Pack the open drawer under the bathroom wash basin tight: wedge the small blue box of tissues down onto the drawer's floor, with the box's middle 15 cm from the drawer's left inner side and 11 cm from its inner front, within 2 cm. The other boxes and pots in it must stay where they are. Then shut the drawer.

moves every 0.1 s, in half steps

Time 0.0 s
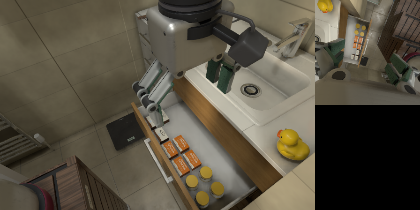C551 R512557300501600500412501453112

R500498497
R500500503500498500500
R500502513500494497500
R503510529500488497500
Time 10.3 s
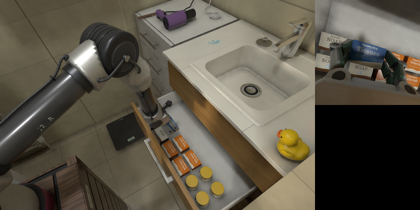C551 R500708389533593518547500412085

hold
R500496500
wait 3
R498504501
R500514503501500502504
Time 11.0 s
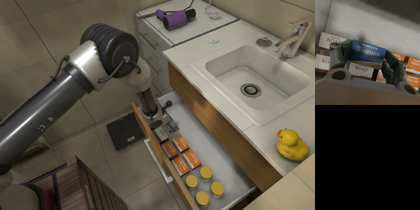C551 R500709389533593518547500412085

R500526503
R500530503
R500528503
R500524500
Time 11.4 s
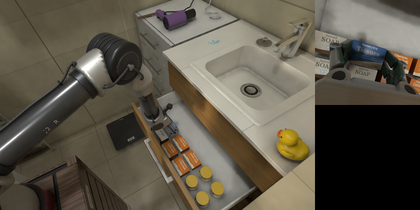C551 R501716390533593518547500412085

R499524498
R499524498502500499508
R499518498
R499514498500500500510
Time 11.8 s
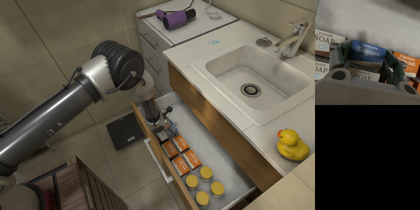C551 R500721390533593518547501412088

R500504497500498500503
R499500498
hold
hold
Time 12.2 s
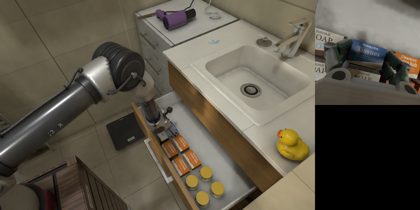C551 R500722390533593518548500412095

hold
hold
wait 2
R500486497
R500474497
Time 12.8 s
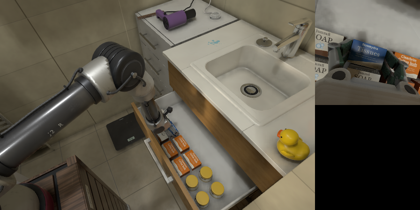C551 R500721390533593518548500412088

R502454499
R497438497500500500493
R489420491
R482408481502502499484
